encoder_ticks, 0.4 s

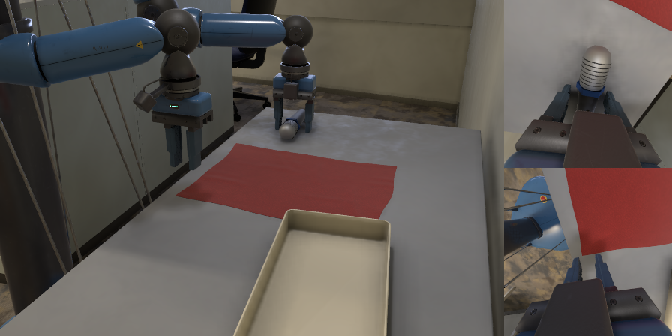R joints -22 -14 114 0 -100 -58, 327 -116 70, 0 0 -100, 99 -17 0, 28. L joints 7 6 83 0 -89 -101, 468 262 15, 0 0 -100, -100 8 0, 64. Torso joints 773. Base. Camera 631 -904 428, -20 89 -41, 98 22 -1
1798,1887,3344,2049,913,1385,28,2127,2116,2995,2050,1031,894,64,773,0,0,2048

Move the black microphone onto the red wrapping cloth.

1798,1887,3343,2049,913,1385,28,2127,2116,2994,2050,1032,894,27,773,0,0,2048
